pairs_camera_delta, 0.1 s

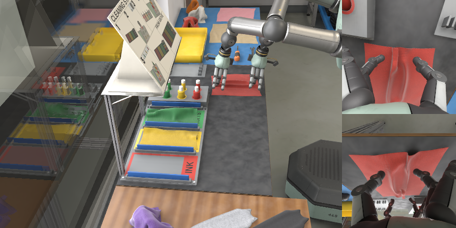R 422 -182 2029, -18 78 60, -8 59 -80, 65, tips 0 -42 145, 23 103 129, 0 41 147, -23 102 129. L 241 -183 2049, -17 78 60, 7 -59 80, 64, tips 0 42 145, 23 -102 129, 0 -40 146, -23 -102 129. Base. Camera 1097, -7 -81 -58

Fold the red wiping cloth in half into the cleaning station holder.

R: position x=-4 y=+7 z=-6 rotation rx=+1.7 ry=+0.8 rz=+0.4 grip=+18 thumb thumb_x=+0 thumb_y=-10 thumb_z=+0 index index_x=+0 index_y=+0 index_z=+0 middle middle_x=+0 middle_y=+9 middle_z=+0 ring ring_x=+0 ring_y=+0 ring_z=+0 | L: position x=+3 y=+4 z=-2 rotation rx=+1.7 ry=+0.8 rz=+0.4 grip=+18 thumb thumb_x=+0 thumb_y=+10 thumb_z=+0 index index_x=+0 index_y=+0 index_z=+0 middle middle_x=+0 middle_y=-9 middle_z=+0 ring ring_x=+0 ring_y=+0 ring_z=+0 | base forward=+0 left=+0 turn_left=+0.0
